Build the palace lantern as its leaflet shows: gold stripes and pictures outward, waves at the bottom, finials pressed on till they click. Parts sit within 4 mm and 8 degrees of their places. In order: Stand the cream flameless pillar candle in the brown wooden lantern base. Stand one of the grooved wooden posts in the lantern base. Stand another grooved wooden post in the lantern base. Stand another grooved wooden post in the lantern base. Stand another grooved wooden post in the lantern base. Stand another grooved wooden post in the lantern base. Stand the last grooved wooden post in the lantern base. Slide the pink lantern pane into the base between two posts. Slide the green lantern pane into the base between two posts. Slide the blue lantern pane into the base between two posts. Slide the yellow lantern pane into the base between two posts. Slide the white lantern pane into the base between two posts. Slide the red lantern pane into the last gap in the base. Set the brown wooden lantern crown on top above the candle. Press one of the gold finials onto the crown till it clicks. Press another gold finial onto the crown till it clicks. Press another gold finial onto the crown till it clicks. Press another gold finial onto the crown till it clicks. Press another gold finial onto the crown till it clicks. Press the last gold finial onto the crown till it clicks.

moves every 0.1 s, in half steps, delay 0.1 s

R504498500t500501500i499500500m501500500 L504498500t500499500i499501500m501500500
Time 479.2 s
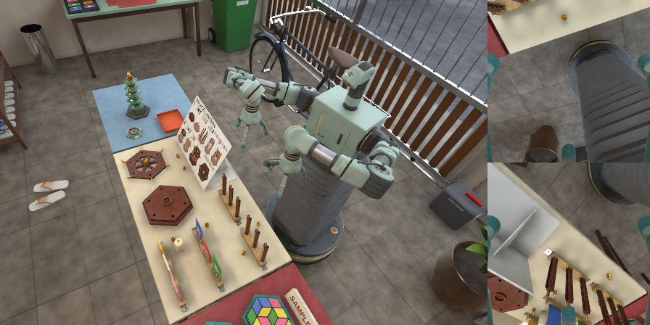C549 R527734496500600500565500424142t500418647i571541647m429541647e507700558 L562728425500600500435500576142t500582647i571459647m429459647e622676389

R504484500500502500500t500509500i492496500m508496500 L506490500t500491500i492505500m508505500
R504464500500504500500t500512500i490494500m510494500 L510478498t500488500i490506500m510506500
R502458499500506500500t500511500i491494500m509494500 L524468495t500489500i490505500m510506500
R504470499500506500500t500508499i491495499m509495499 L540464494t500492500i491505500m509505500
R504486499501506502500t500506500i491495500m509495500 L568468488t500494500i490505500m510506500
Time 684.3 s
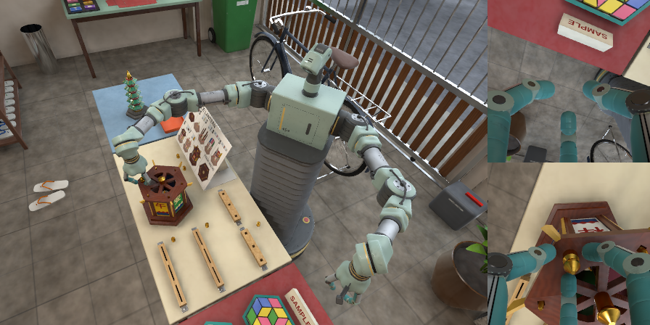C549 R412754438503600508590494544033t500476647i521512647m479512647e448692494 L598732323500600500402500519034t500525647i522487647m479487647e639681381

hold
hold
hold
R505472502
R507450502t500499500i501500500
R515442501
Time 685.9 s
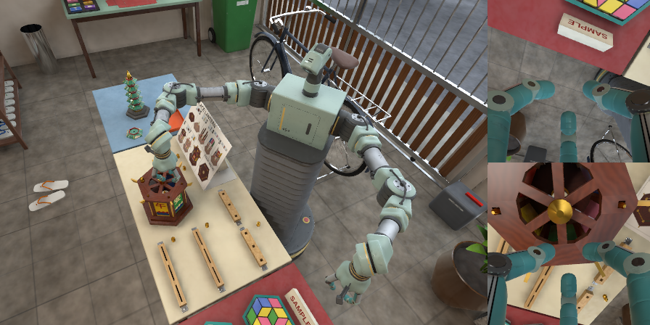C549 R447741433502600506590496544034t500475647i522512647m479512647e446688500 L598732323500600500402500519034t500525647i522487647m479487647e639681381

R626514483
R626518483499500498500
R627520485
R625524486497500499500
R623528486
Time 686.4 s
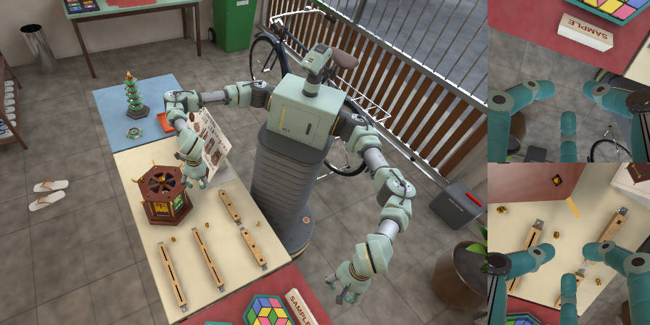C549 R473744429501600505590497544034t500475647i522512647m479512647e449692491 L598732323500600500402500519034t500525647i522487647m479487647e639681381

R622532484
R622536484497500499500
R620540485
R617544486
R614550485498500501500
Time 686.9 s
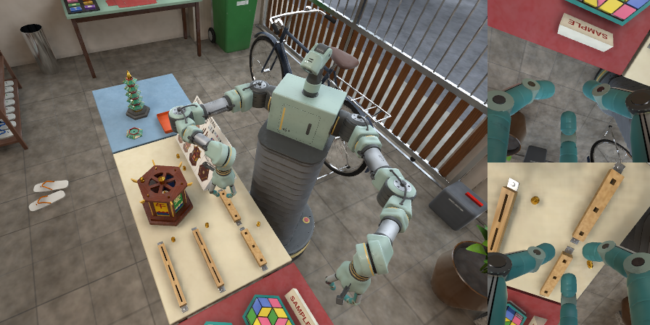C549 R503753424501600503590498544034t500475647i522512647m479512647e456700475 L599732323500600500402500519034t500525647i522487647m479487647e639681381

R612556486
R608564487498500501500
R602570488e570570442
R594580488496500500500
R584588490
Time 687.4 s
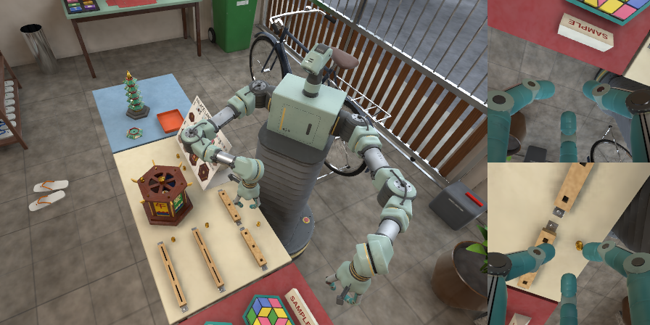C549 R528766420500600503590499544034t500475647i522512647m479512647e471712459 L599732323500600500402500519034t500525647i522487647m479487647e639681381

R568598494
R550604496e547566489
R530596500498500501500e531548497
R515576501e518536504
R505544502e508522505
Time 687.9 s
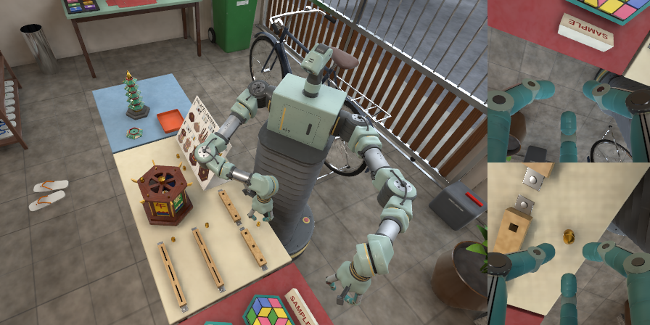C549 R543789418500600501590499544034t500475647i522512647m479512647e483727453 L599732323500600500402500519034t500525647i522487647m479487647e639682381

R501518504497500499500
hold
hold
hold
hold
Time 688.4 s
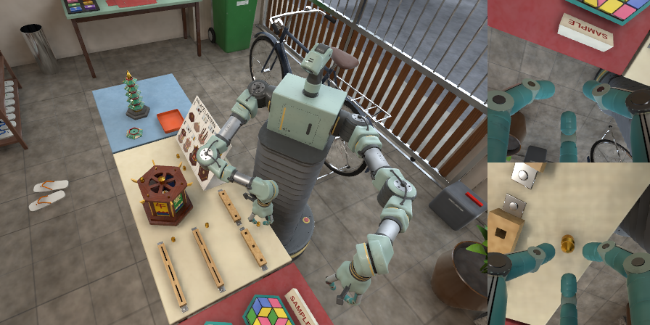C549 R544795418500600500590500544034t500475647i522512647m479512647e484730454 L599732323500600500402500519034t500525647i522487647m479487647e639681381

hold
R496498501
hold
R496498501
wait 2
R499498503
hold
R497508503
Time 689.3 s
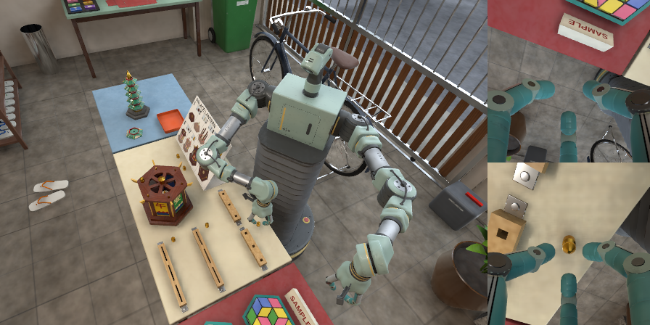C549 R543795418500600500590500544034t500475647i522512647m479512647e483730454 L599732323500600500402500519034t500525647i522487647m479487647e639681381

R498526505
R496540506t500505500i495498500m504498500
R497542503
R499530503t500505500m504497500
Rt500505500i495497500m504497500
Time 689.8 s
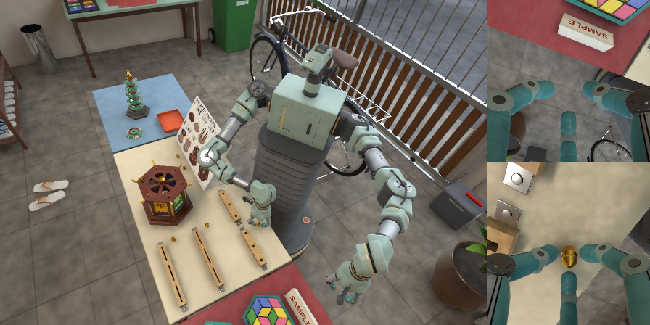C549 R543802418500600500590500544026t500479647i518511647m482511647e484734456 L599732323500600500402500519034t500525647i522487647m479487647e639681381

Rt500505500i496497500m504497500
R499498503t500505500i496497500m505498500
Rt500505500i495497500m505498500
Rt500505500i495497500m505498500
Rt500503500i499500500m501499500
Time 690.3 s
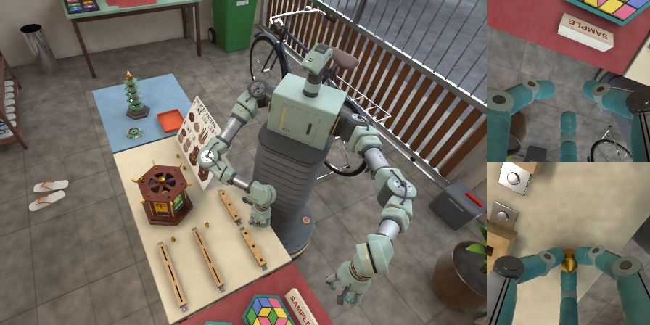C549 R543803418500600500590500544014t500486647i513507647m487508647e484735457 L599732323500600500402500519034t500525647i522487647m479487647e639681381

Rt500508495i489494493m511494493
Rt500516490i479488485m521488485
Rt500518488i476486482m524486482
Rt500519489i475486482m524486482
Rt500521487i472484478m527484479
Rt500522486i471483477m529483477
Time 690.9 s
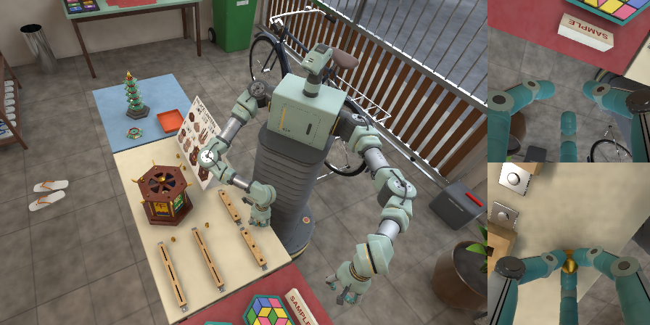C549 R543803418500600500590500544009t500489645i511506646m489506646e484735457 L599732323500600500402500519034t500525647i522487647m479487647e639681381

Ri471483476
R499486503
R497456503i471484477m528484477
R493420503
R485392506
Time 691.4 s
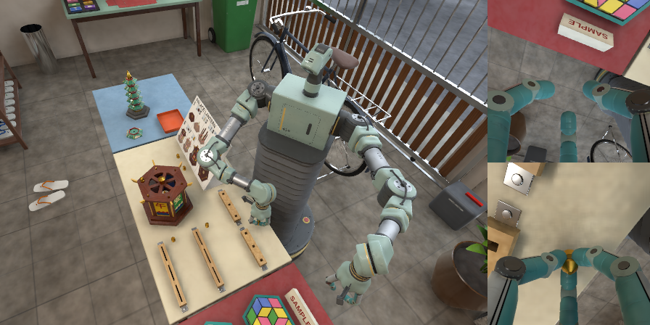C549 R542799418500600500590500544008t500489645i511506646m490506645e484734456 L599732323500600500402500519034t500525647i522487647m479487647e639681381

R473382508
R462380512
R450382514
R440386516
R428394518
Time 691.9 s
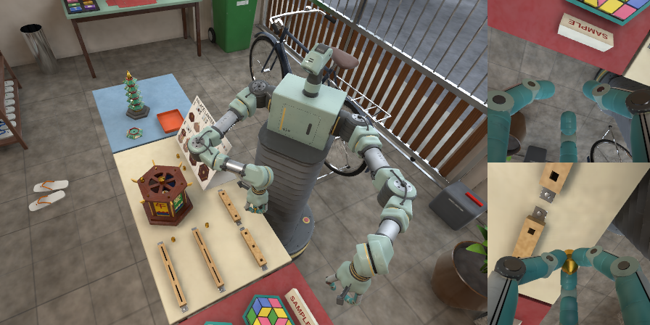C549 R536775420500600500590500544008t500489645i511506646m490506645e476717455 L599732323500600500402500519034t500525647i522487647m479487647e639681381

R420402519
R412410522
R404416523
R398422525
R392432525
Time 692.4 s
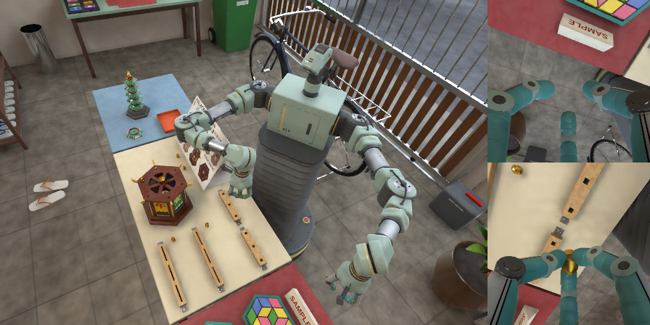C549 R515752424501600500590500544008t500489645i511506646m490506645e462701466 L599732323500600500402500519034t500525647i522487647m479487647e639681381

R390440526
R386446527
R385454528
R381462529i470485476
R378472528
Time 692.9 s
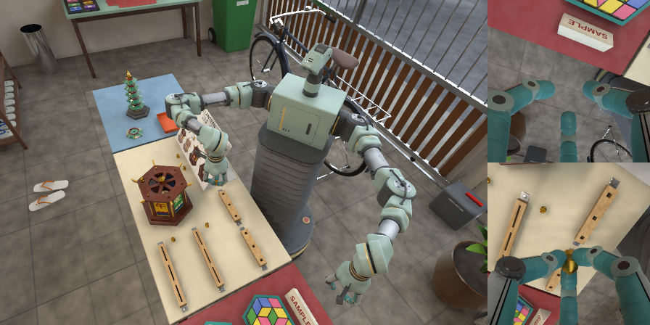C549 R490740430501600500590499544008t500489645i511506646m490506645e451690486 L599732323500600500402500519034t500525647i522487647m479487647e639681381

R378482528
R380496528
R388510527
R406522522
R432530517
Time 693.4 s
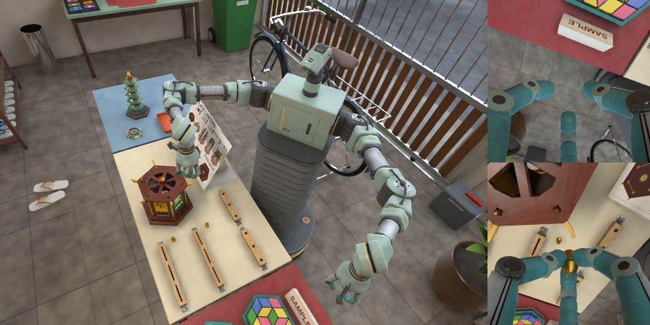C549 R463738436501600500590499544008t500489645i511506645m489506645e446687503 L598732323500600500402500519034t500525647i522487647m479487647e639681381

R457538512
R479544506
R491540503m529484477
R499524503
R501508502499500503500
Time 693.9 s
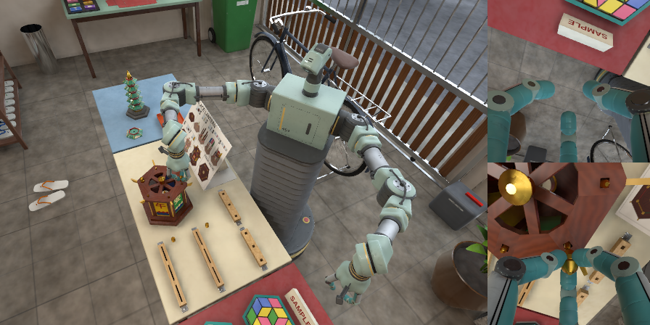C549 R455748438501600500590499544008t500489645i511506645m489506645e445691508 L598732323500600500402500519034t500525647i522487647m479487647e639681381

hold
hold
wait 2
R503498501
R504498500
hold
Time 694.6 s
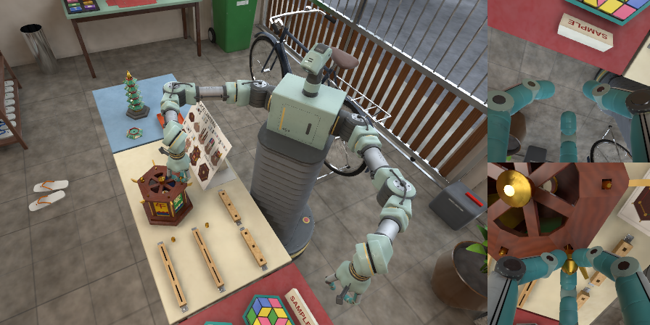C549 R455748438500600500590500544008t500489645i511506645m489506645e445692508 L598732323500600500402500519034t500525647i522487647m479487647e639681381

hold
Rm530485477
hold
hold
hold
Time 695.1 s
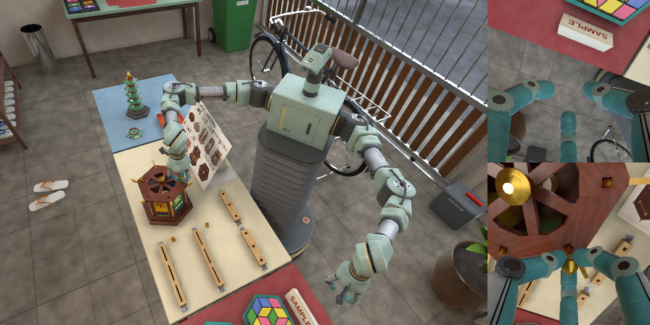C549 R455748438500600500590500544008t500489645i511506645m490506646e445692508 L598732323500600500402500519034t500525647i522487647m479487647e639681381

R500502500
R500508500
R500510500
R503512501
R503510501
R503510501
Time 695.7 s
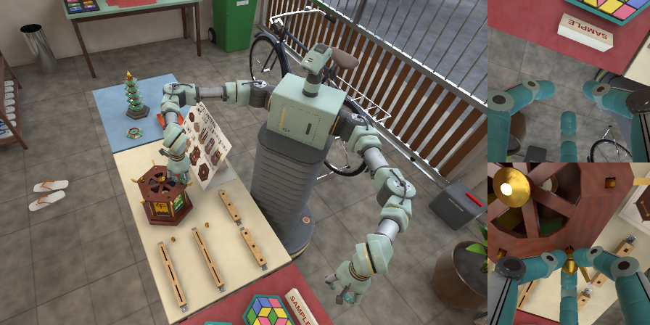C549 R455751438500600500590500544008t500489645i511506645m490506646e445693508 L598732323500600500402500519034t500525647i522487647m479487647e639681381

R501510502
R501512502
R501512502
R503512501
R503514503
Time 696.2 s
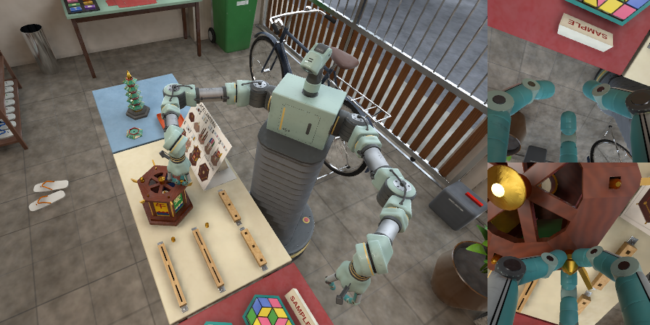C549 R455753437500600500590500544008t500489645i511506645m490506645e445694508 L598732323500600500402500519034t500525647i522487647m479487647e639681381

R501518504
R501522504
R499524503
R500526504t500522485i471484477m529483476
R499500503500500500500
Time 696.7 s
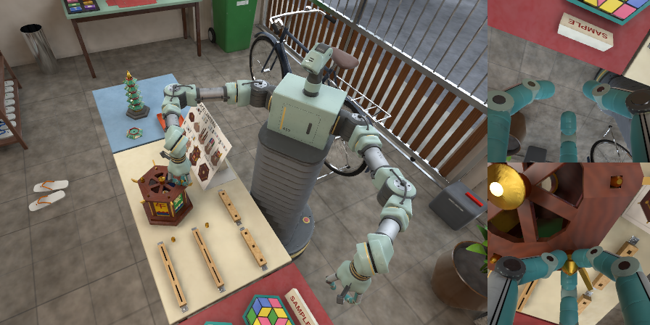C549 R455754437499600499590501544008t500489645i511506645m490506645e445695507 L599732324500600500402500519034t500525647i522487647m479487647e639681381

hold
hold
R501500504500500500500
hold
R501500504
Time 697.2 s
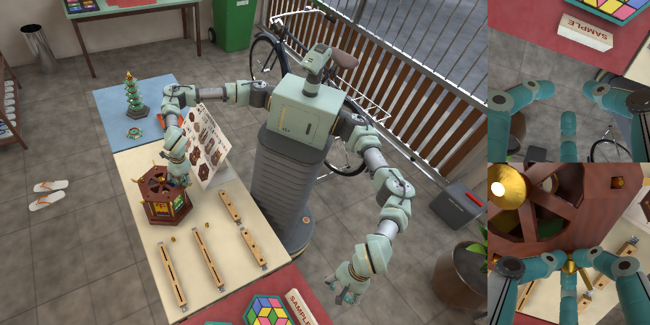C549 R455754437500600499590500544008t500489645i511506645m490506645e445695507 L598732323500600500402500519034t500525647i522487647m479487647e639682381

R501500504500500500500t500518489i476486483m524486482
Rt500507497i490494495m510494495
R501498504t500499500i500501500m499500500
Rt500498500i502501500m498501500
R501498502t500498500i502502500m498502500
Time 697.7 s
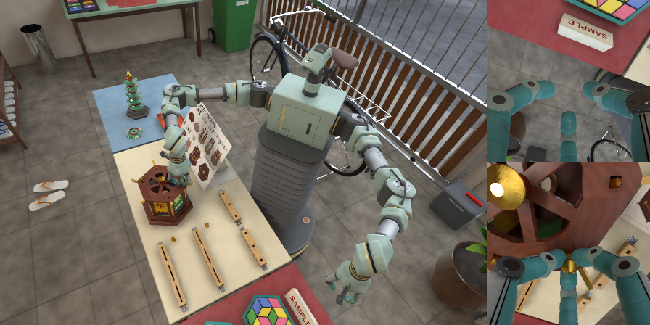C549 R455753437500600500590500544010t500488646i512506645m489506646e445695507 L599732323500600500402500519034t500525647i522487647m479487647e639681381

R501498502t500497499i503502499m497502499
Rt500491500i507505500m493505500
Rt500491501i508505501m491506501
Ri505503501m494504501
R503494501i502501501
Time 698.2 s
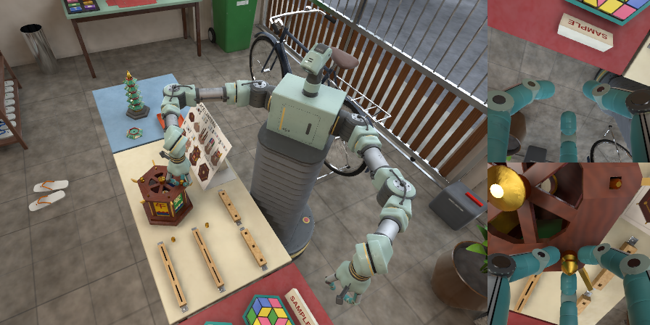C549 R455754437500600500590500544026t500479646i518511645m482511646e445695508 L598732323500600500402500519034t500525647i522487647m479487647e639681381

R503474501
R503446501t500498501i501501501
R501418502t500498500
R501400502
R503408501
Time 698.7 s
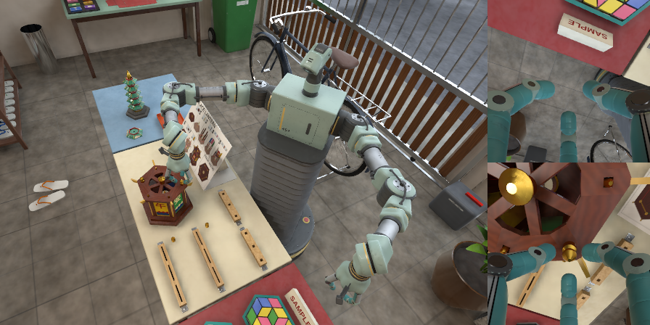C549 R455746437500600500590500544033t500475647i521512647m479512646e445691508 L598732323500600500402500519034t500525647i522487647m479487647e639681381

R503426501
R503456503m499500500
R501476502
hold
hold
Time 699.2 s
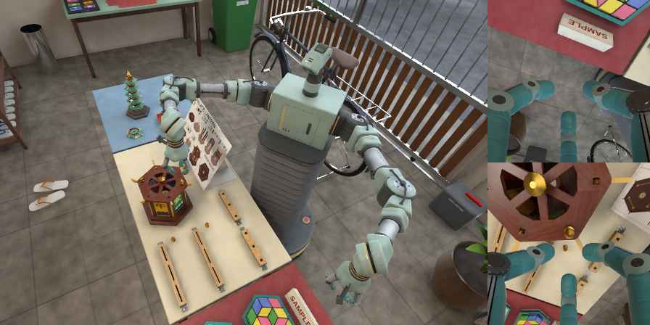C549 R455732437500600500590500544034t500475646i521512647m479512646e445683507 L599732323500600500402500519034t500525647i522487647m479487647e639681381

R501500504
hold
hold
hold
R503498501 B500500499
B500500494
